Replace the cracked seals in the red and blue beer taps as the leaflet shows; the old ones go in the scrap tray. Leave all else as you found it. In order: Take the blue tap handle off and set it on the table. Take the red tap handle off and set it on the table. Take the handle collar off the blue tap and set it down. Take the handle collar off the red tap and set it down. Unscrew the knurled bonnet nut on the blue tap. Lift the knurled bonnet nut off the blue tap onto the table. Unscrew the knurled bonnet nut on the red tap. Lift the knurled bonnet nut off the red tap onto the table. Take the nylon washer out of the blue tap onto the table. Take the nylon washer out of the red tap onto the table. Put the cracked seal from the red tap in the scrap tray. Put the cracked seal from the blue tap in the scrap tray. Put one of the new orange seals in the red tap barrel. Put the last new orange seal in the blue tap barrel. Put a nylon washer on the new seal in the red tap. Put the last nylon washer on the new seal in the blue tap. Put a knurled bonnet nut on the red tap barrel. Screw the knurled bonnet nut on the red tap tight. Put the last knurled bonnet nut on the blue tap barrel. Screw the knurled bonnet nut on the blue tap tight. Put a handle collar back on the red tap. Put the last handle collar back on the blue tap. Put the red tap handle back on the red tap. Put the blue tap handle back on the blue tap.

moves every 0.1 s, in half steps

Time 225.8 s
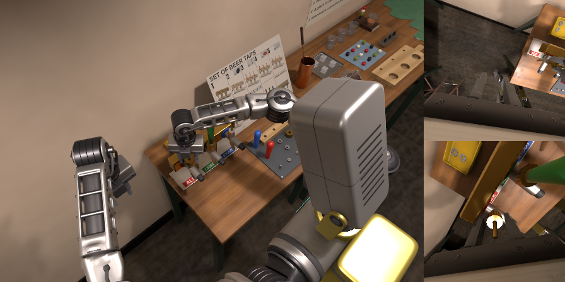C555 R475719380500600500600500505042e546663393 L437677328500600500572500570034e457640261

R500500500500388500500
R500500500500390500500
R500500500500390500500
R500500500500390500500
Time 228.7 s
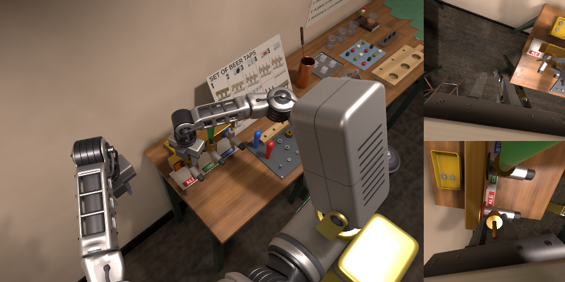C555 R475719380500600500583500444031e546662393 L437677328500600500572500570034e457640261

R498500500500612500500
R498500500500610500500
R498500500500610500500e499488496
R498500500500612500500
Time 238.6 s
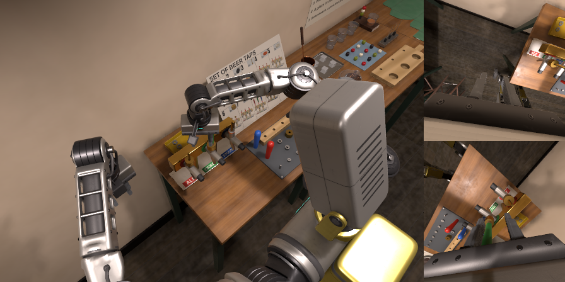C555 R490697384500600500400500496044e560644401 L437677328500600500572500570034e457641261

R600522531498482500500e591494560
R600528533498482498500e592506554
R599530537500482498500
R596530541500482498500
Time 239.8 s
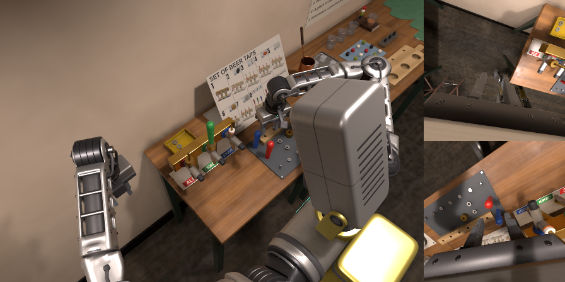C555 R550719411499600500409500458044e622657418 L437677328500600500572500570034e457640261

R577544560500482498500
R575546562500484498500
R572550563500484500500
R568552563500482500500
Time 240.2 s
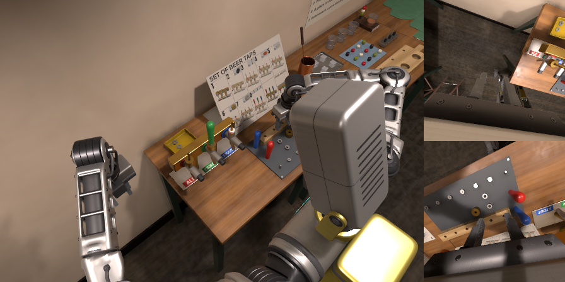C555 R566729424500600500415500447044e637664414 L437677328500600500572500570034e457640261

R562558561500482500500
R555566558502484500500
R538572541502486498500
R521572522500490498500
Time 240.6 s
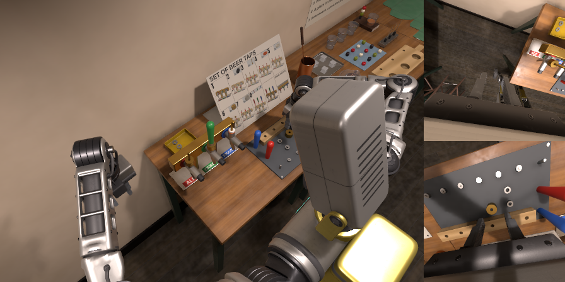C555 R577741435500600500421500438044e643669411 L437677328500600500572500570034e457640261

R507562509e487504506
R502548502e488502508
R498526500e491502505
Re498502502
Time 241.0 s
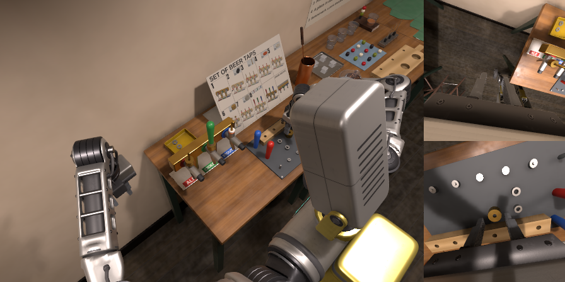C555 R579753437500600500423500436044e640670412 L437677328500600500572500570034e457640261

hold
hold
hold
R500508500
R500518498
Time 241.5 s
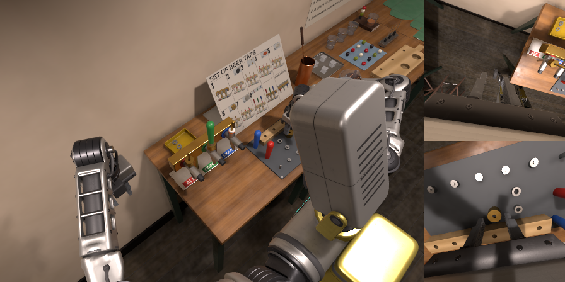C555 R579754437500600500423500436044e640670412 L437677328500600500572500570034e457640261

R500524498
R500526500
R500522500
R500516500
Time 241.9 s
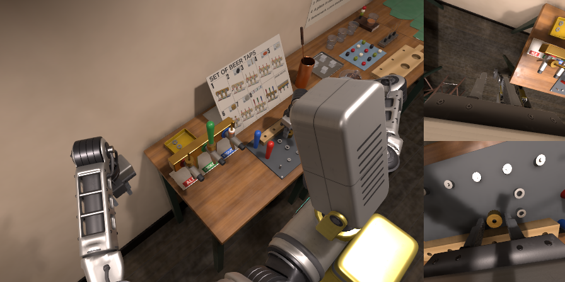C555 R579759437500600500423500436044e639671413 L437677328500600500572500570034e457640261

R500508500
hold
hold
R500498500500500500460
R500498500500500500460
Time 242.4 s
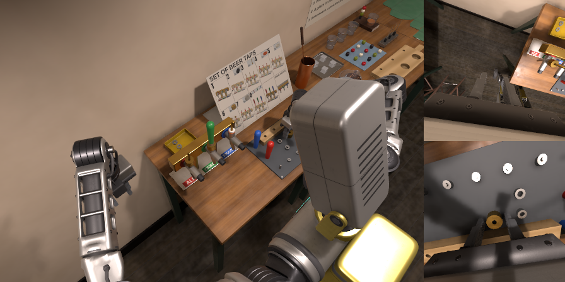C555 R579760437500600500423500436044e638671413 L437677328500600500572500570034e457640261

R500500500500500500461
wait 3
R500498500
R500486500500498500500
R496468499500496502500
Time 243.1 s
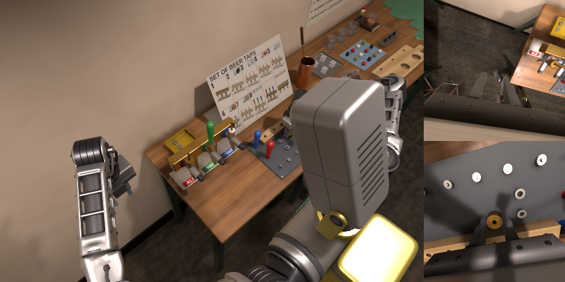C555 R579759437501600500424500435031e639671413 L437677328500600500572500570034e457640261

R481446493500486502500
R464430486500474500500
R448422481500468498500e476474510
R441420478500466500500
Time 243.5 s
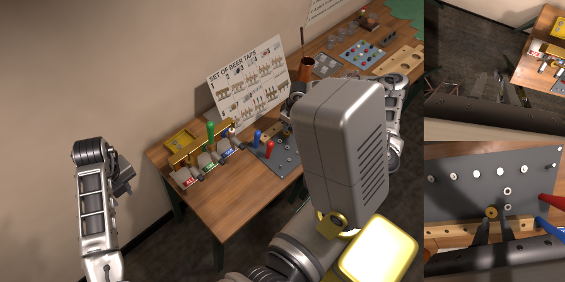C555 R572745434500600500435500424008e638668414 L437677328500600500572500570034e457640261

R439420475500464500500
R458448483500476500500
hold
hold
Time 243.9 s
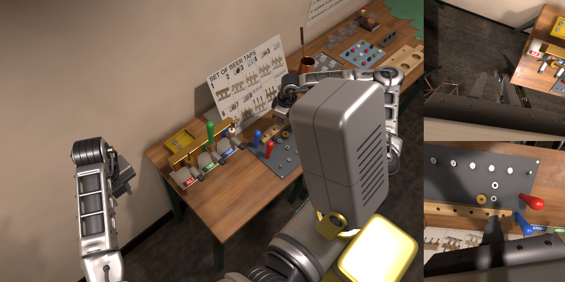C555 R563734431500600500449500414000e633664416 L437677328500600500572500570034e457640261

R502498500500502500540
R508488501500512500500
R515480505500522500500
R529488511500530500500
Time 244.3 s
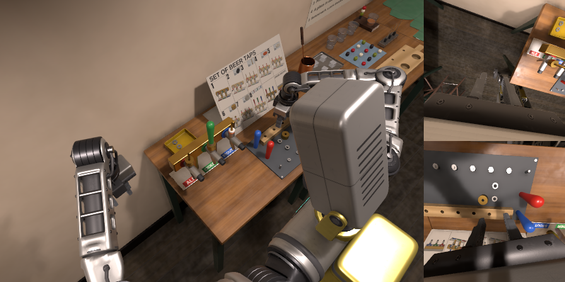C555 R565732431500600500442500418040e634664415 L437677328500600500572500570034e457640261

R534502514500536500500
R532518514500536500500
R527530511500536500500
R521538508500536500500
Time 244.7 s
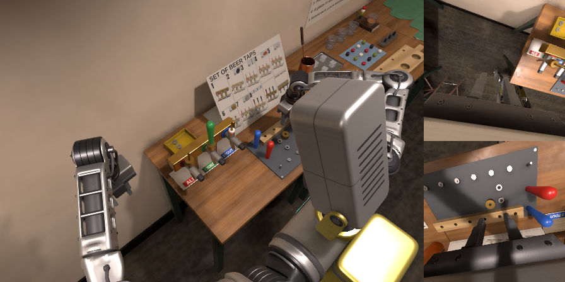C555 R572735434500600500423500436040e640666413 L437677328500600500572500570034e457640261

R513542504500536500500
R508542503500536500500
R506542503500534500500
R504544501500534500500
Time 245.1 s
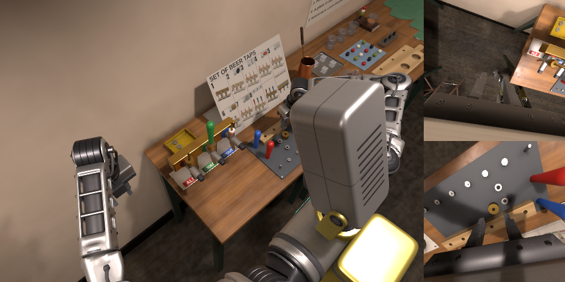C555 R574744435500600500409500459040e640668413 L437677328500600500572500570034e457640261

R502544498500534500500
R500540498500532500500
R500534500500526500500
R500520500500514500500
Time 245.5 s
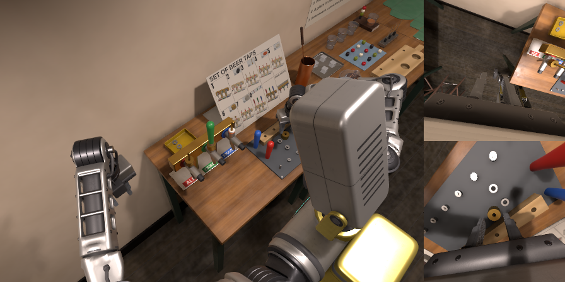C555 R574752435500600500402500482040e638670414 L437677328500600500572500570034e457640261

hold
hold
hold
R502508500
R502518500e495496505
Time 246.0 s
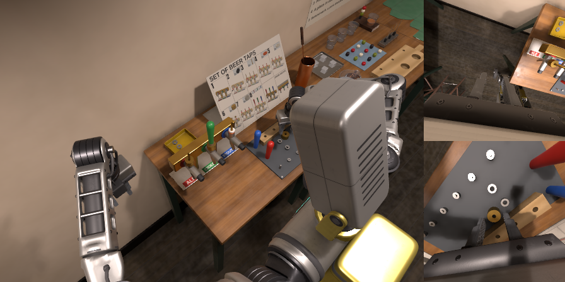C555 R574754435500600500401500483040e637670414 L437677328500600500572500570034e457640261

R502526500
R500526500
R500522500
R500514500
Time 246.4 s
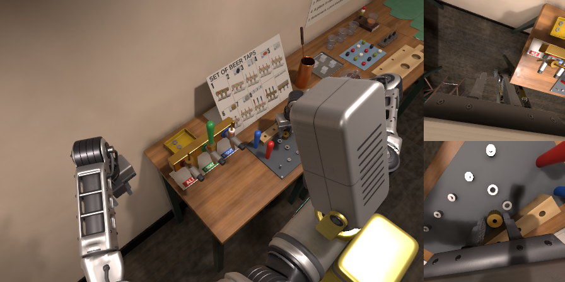C555 R575759434500600500401500483040e635671415 L437677328500600500572500570034e457640261

R500506500
R500502500
hold
hold
R500500500500500500460
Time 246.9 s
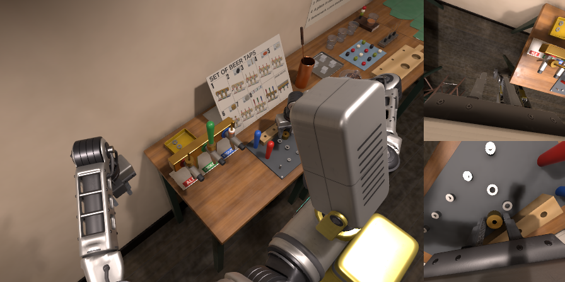C555 R575760435500600500401500483040e635671415 L437677328500600500572500570034e457640261

hold
hold
hold
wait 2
R500492500
